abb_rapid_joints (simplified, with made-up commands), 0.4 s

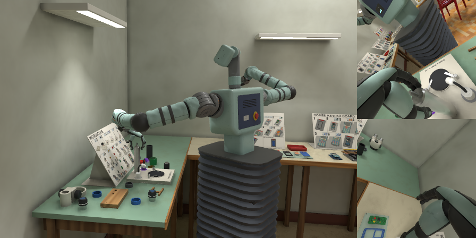R joints -49 82 81 119 128 -93 37, 303 -477 424, 0 0 -100, 100 6 0, 81, tips 13 -10 103, 18 89 104, 3 90 105. L joints 49 63 -42 80 150 -117 -61, 444 316 172, 0 0 -100, 54 84 0, 40, tips 12 -12 104, 20 -65 106, 6 -65 105. Torso joints 278. Base. Camera -829 1377 631, 66 -73 -17, -74 -67 2
T_ROB_R: MoveAbsJ [-49.5,81.8,80.8,118.8,128.1,-93.0,37.4], v10, fine, tool0;
T_ROB_R: g_MoveTo 80.6;
T_ROB_R: Set_thumb [12.7,-10.5,103.3];
T_ROB_R: Set_index [17.8,89.1,104.2];
T_ROB_R: Set_middle [3.4,89.7,105.2];
T_ROB_L: MoveAbsJ [49.0,62.7,-42.4,79.6,149.7,-117.2,-60.9], v10, fine, tool0;
T_ROB_L: g_MoveTo 40.0;
T_ROB_L: Set_thumb [11.9,-12.2,104.1];
T_ROB_L: Set_index [20.0,-64.7,105.6];
T_ROB_L: Set_middle [6.3,-64.9,104.9];
Set_torso [277.5];
Set_base [0.0,0.0,0.0];

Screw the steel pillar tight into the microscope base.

T_ROB_R: Set_thumb [12.6,-10.3,103.3];
T_ROB_R: Set_index [17.8,89.0,104.3];
T_ROB_R: Set_middle [3.4,89.6,105.3];
T_ROB_L: MoveAbsJ [42.2,66.6,-37.2,85.7,142.4,-100.7,-53.4], v80, fine, tool0;
T_ROB_L: g_MoveTo 39.5;
T_ROB_L: Set_thumb [12.1,-12.7,104.2];
T_ROB_L: Set_index [19.9,-64.9,105.5];
T_ROB_L: Set_middle [6.1,-65.0,104.8];
Set_base [0.0,-0.1,0.0];
